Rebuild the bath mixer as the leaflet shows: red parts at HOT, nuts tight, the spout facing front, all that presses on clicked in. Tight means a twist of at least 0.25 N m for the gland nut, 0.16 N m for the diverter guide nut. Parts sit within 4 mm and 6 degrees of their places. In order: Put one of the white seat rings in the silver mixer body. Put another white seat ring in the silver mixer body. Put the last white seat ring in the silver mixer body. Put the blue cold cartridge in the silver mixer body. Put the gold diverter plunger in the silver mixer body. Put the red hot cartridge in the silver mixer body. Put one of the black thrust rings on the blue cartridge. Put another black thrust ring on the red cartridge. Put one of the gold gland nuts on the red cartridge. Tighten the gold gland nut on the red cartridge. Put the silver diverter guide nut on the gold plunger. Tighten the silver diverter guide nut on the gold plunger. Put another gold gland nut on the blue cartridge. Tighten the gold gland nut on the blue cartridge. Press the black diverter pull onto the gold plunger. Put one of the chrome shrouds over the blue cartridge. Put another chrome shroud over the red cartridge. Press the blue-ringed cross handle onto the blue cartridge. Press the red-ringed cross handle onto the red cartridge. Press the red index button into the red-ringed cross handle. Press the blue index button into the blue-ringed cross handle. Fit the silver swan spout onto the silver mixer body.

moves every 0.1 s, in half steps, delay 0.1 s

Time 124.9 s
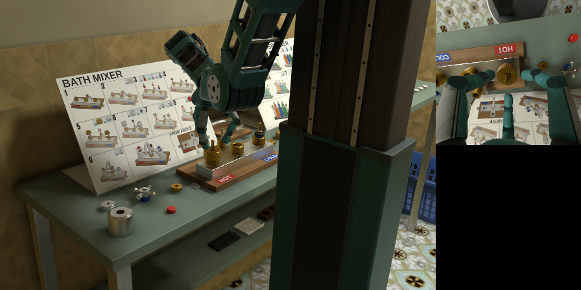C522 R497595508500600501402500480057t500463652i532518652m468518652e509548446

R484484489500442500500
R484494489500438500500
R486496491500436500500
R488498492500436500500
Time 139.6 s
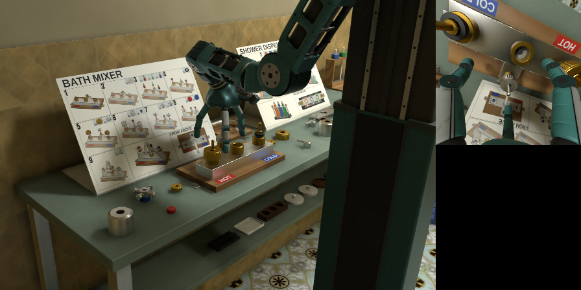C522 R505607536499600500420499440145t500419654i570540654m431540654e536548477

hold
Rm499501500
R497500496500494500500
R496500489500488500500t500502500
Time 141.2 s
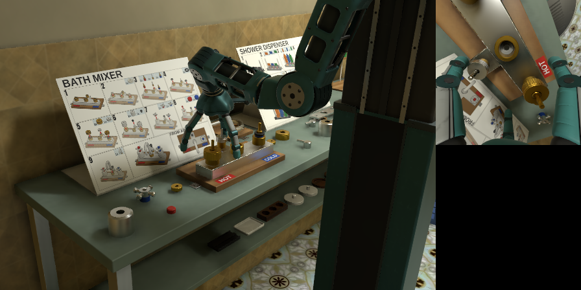C522 R500607522501600500469500405148t500415652i573542652m427542652e546555462

R511500441
R487502433t500507502
R449500459t500510504
R427500500
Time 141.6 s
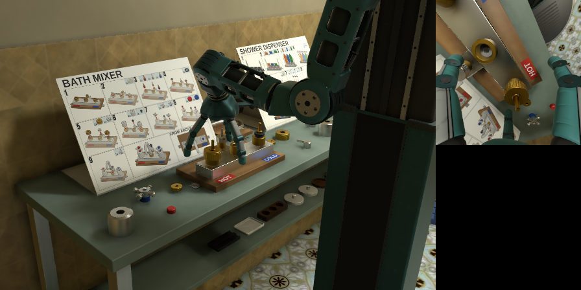C522 R501607510500600500468500405148t500413651i573542652m427542652e549556457

R445500542t500504502
R490502563t500499500
R531500555t500498499
R551498529
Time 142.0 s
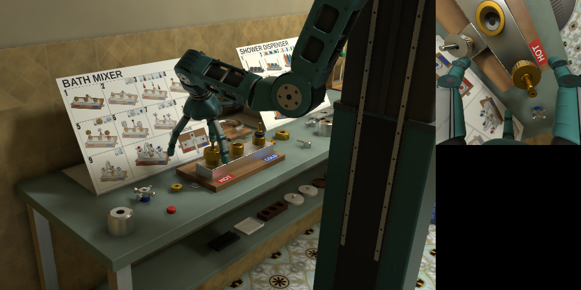C522 R493608519500600500469500405148t500418654i573542652m427542652e543554463

R553498491t500498499
R543500461
R514502440t500503501
R485504434t500506502
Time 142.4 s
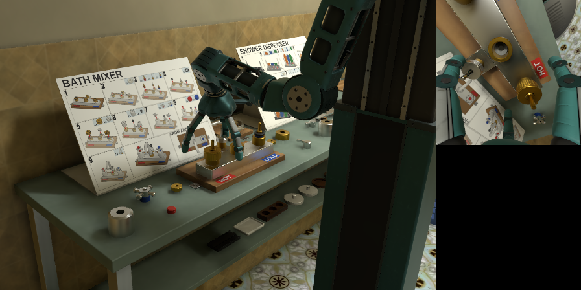C522 R503607517500600500469500405148t500410650i573542652m427542652e550556458

R447502462t500508503
R427500500t500508503
R447498541
R492500561t500499500
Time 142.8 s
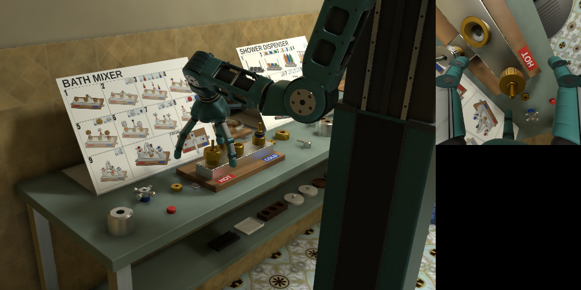C522 R493608512500600501469501405148t500418653i573542652m427542652e543554461

R531500553
R550498527t500497499
R553500491
R543500461
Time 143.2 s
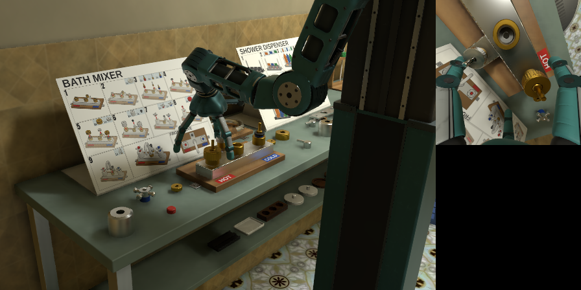C522 R499607521500600500470500405148t500414652i573542652m427542652e546555462

R514502440
R485502434t500506502
R449502459t500508503
R427500500t500508503
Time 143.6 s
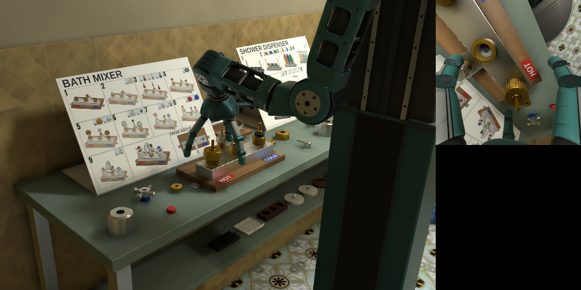C522 R501608511500600500468500405148t500413651i573542652m427542652e549556457

R443498540500496500500
R488500560t500500501
R531500551t500498499
R551498529
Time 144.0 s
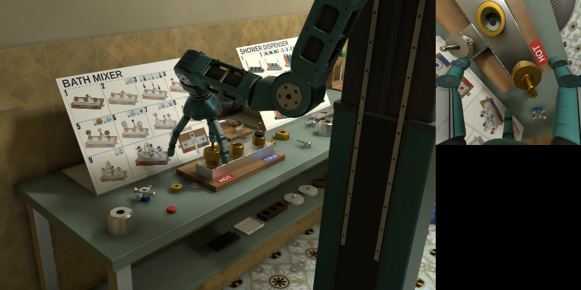C522 R493608519501600500469500405148t500418653i573542652m427542652e542554464

R553500491t500498499
R543502461
R514502440
R483502434t500506502
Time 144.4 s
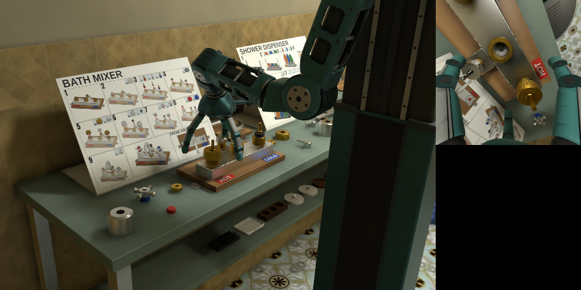C522 R503608517500600500470501405148t500410650i573542652m427542652e550556458

R447500460t500508503
R427500500t500508503
R445500540t500504502
R488502562t500499500
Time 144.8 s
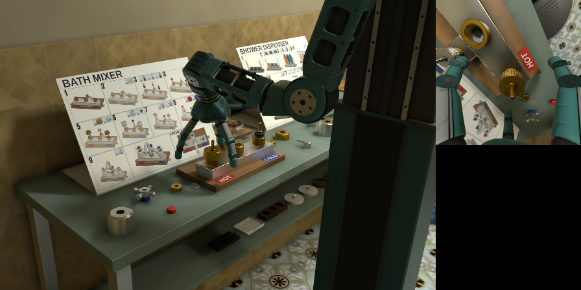C522 R494608512501600501469501405148t500418653i573542652m427542652e543554461

R530500557
R553496540t500497499
R544498518t500498499
hold
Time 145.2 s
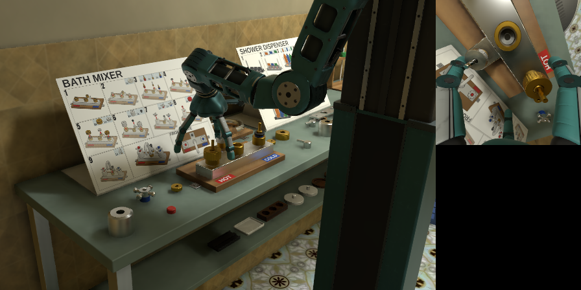C522 R500608523501600500470500405148t500416653i573542652m427542652e545554464

hold
hold
hold
hold
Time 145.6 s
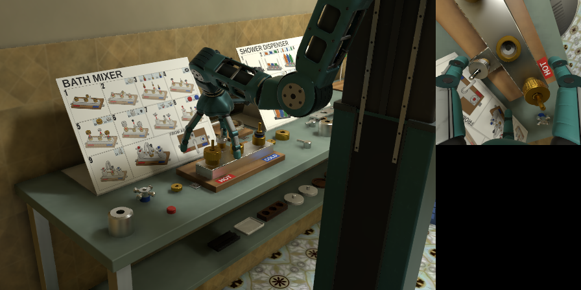C522 R500608523501600500470500405148t500415652i573542652m427542652e545554463

R504498499
hold
R500500502
hold
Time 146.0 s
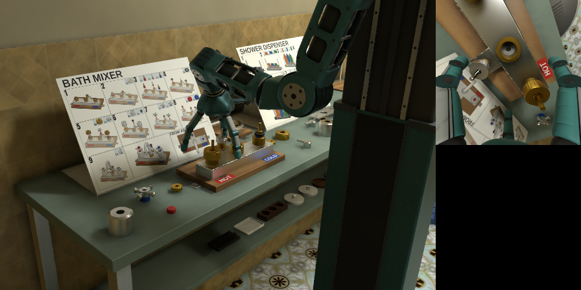C522 R501608523500600500470500405148t500415652i573542652m427542652e545554463

hold
hold
R513498473
R522498445
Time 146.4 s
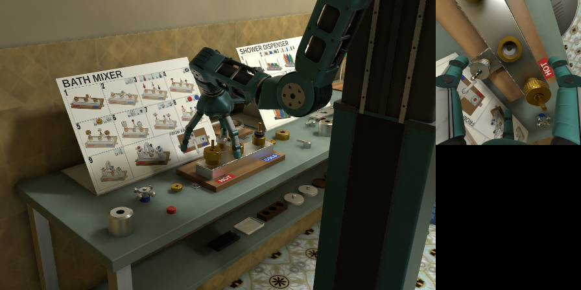C522 R500608523500600500469500405148t500415652i573542652m427542652e546555462

R508500429
R482500432t500504502
R446500466t500506503
R430502508
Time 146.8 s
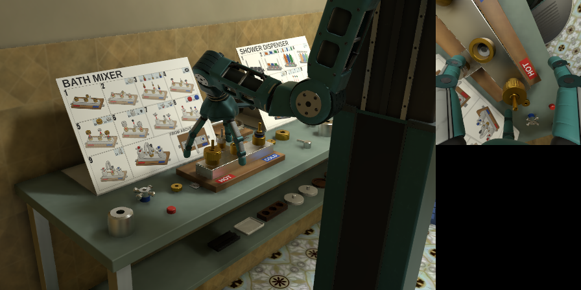C522 R501607510500600501469501405148t500415652i573542652m427542652e548556457

R456502544t500501500
R498500560
R535498550498500502500t500499499
R554498526
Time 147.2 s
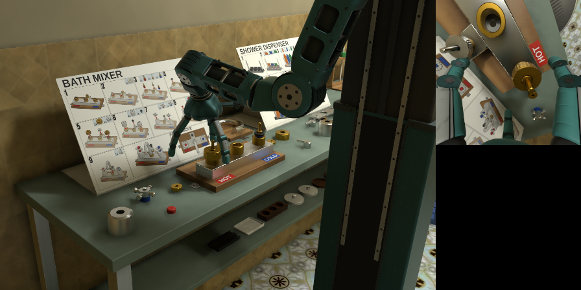C522 R494608519501600500470500405148t500419653i573542652m427542652e543554463

R555500489t500497499
R543502461
R514502440t500504502
R483502436t500507503
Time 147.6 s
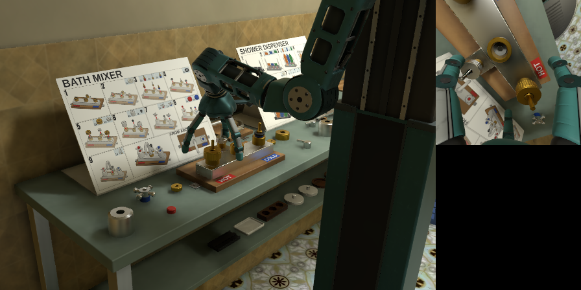C522 R503608517500600500470500405148t500410650i573542652m427542652e550556458

R446500464t500508503
R429500504t500507502
R452500544t500504501
R498502560t500499500
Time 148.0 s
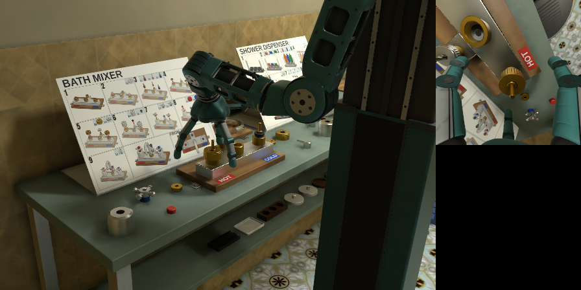C522 R493608512500600500469500405148t500418653i573542652m427542652e543554461

R534500548
R552498524t500495498
R557500489t500495498
R545500460
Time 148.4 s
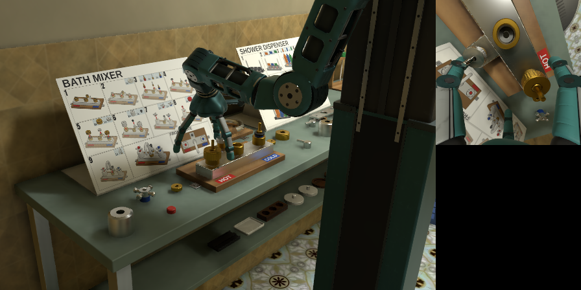C522 R499608521500600500471500404148t500413651i573542652m427542652e547555462

R514502438
R483502434t500506503
R448502464t500508504
R430500506t500508503
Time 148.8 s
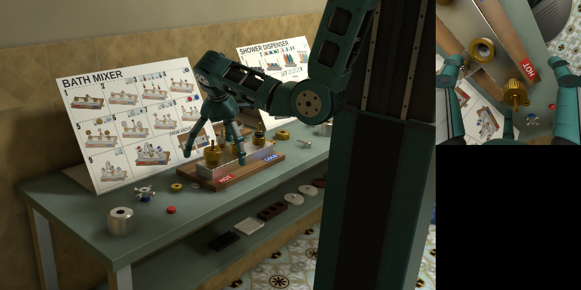C522 R501608510500600500469500405148t500413652i573542652m427542652e549556457

R452498544t500503501
R497500558t500500499
R534500546t500498499
R552498524t500495498
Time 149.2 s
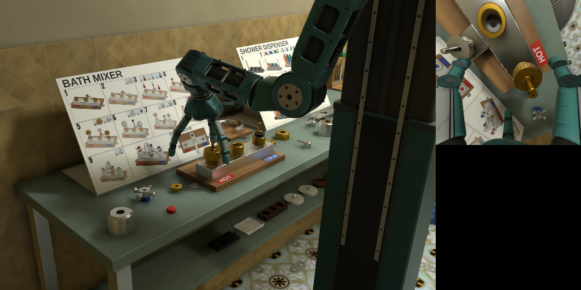C522 R494608519500600500470500405148t500420654i573542652m427542652e543554463

R557500491
R545502460t500499500
R514502438t500502501
R483502434t500506502
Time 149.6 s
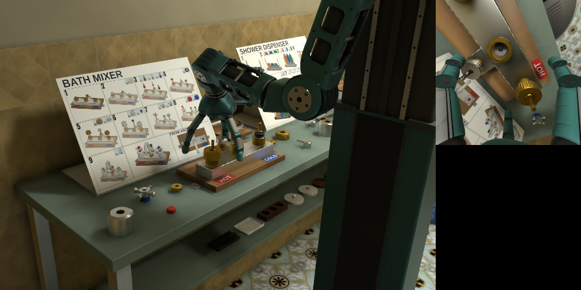C522 R503608517500600500470500405148t500409650i573542652m427542652e550556458

R448500464t500508504
R429500504t500508503
R449500543t500505502
R494502560t500501500
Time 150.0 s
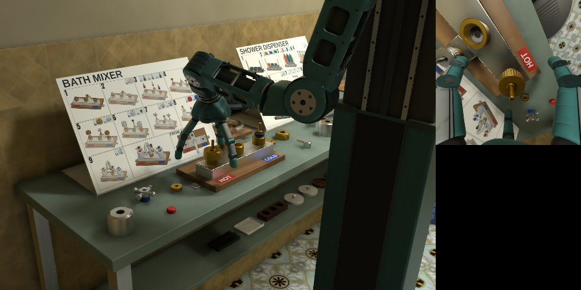C522 R494608512500600500469500405148t500418653i573542652m427542652e543554461

R532500549t500498499
R554498524
R557500489t500495498
R545500458
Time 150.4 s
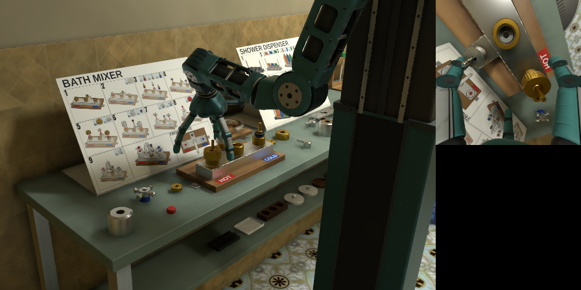C522 R499608521500600500471500404148t500414652i573542652m427542652e547555462

R514500438t500502501
R483502434t500505503
R446502464t500507503
R429500504t500506503
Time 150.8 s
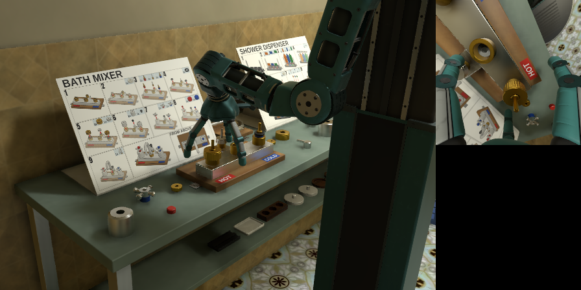C522 R501608510500600500469500405148t500413652i573542652m427542652e549556457

R446498544t500506502
R494502562t500501500
R534500556t500498499
R555498538
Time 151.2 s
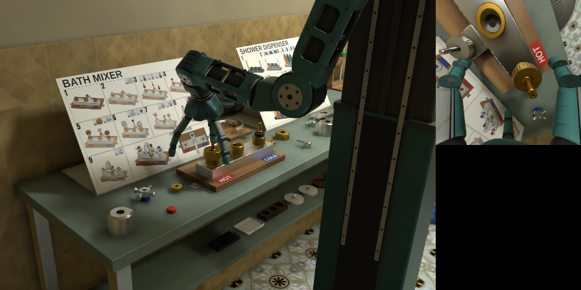C522 R494608519500600500470500405148t500420654i573542652m427542652e543554464

R546498515t500496498
Rt500498499
Rt500499500
hold
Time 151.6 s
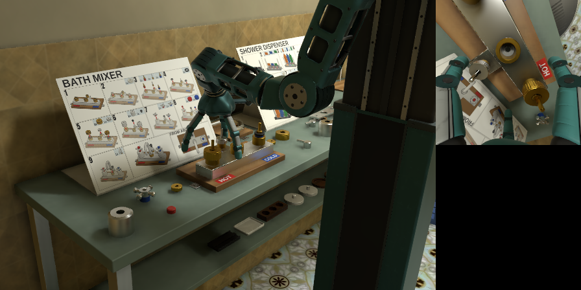C522 R501608522499600500470500405148t500415652i573542652m427542652e546554463

Rt500501500
Rt500501500
R509500486
R519500462
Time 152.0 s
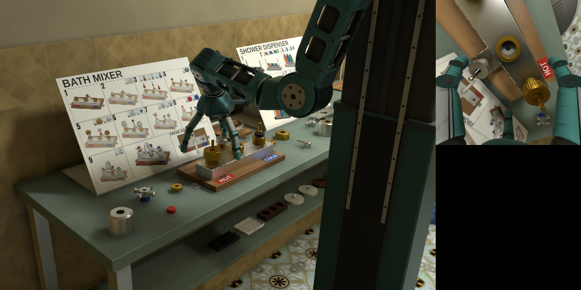C522 R501608523500600500470500405148t500416652i573542652m427542652e546555463

R513500442
R494500432
R463500448500500500500t500506502
R434500487t500506503
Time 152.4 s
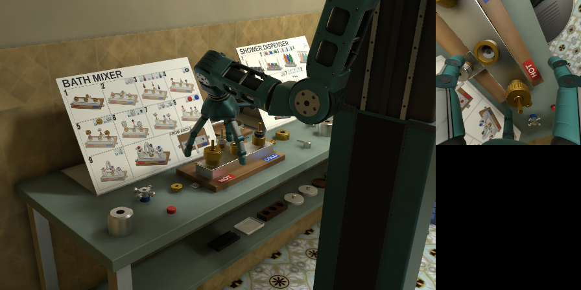C522 R502608511500600500469500405148t500414651i573542652m427542652e550556457

R438500527
R475500556t500501500
R516500558t500499499
R545498540
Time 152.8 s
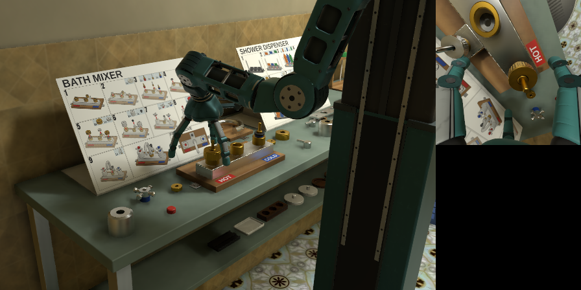C522 R493608517500600500469500405148t500420654i573542652m427542652e543554463

R556498507t500494498
R554502475
R531502449
R499502433t500504502
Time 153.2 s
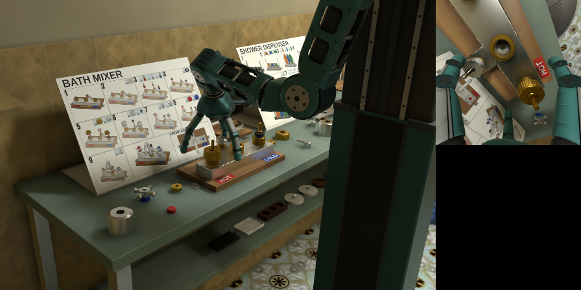C522 R503608518500600500470500405148t500410650i573542652m427542652e549556459

R465502448t500506503
R434500487t500507503
R438500527
R475500556t500501500
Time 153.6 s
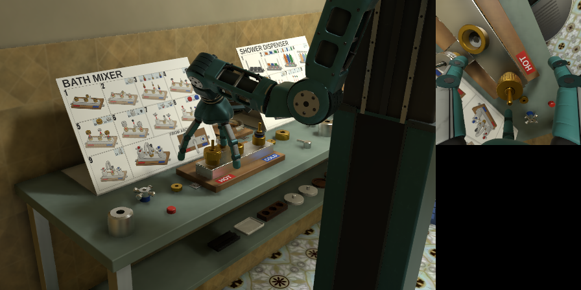C522 R495608511500600501469501405148t500417653i573542652m427542652e544554460

R518500560t500499499
R548498547t500497499
R552500526t500495498
R533500510
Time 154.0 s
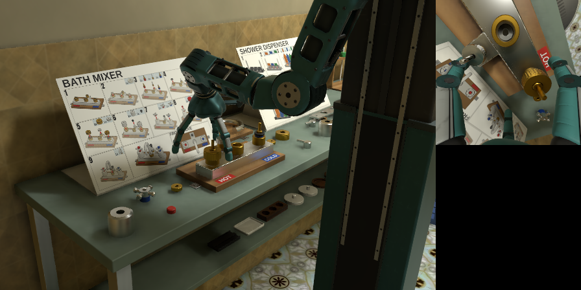C522 R498608522500600500470500405148t500416652i573542652m427542652e545554463

hold
Rt500501500
hold
hold
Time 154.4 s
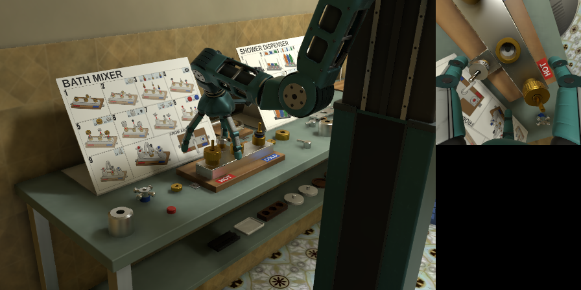C522 R501608523500600500469500405148t500415652i573542652m427542652e545554463

R513498473
R520498447
R507500433
R483500434t500504502
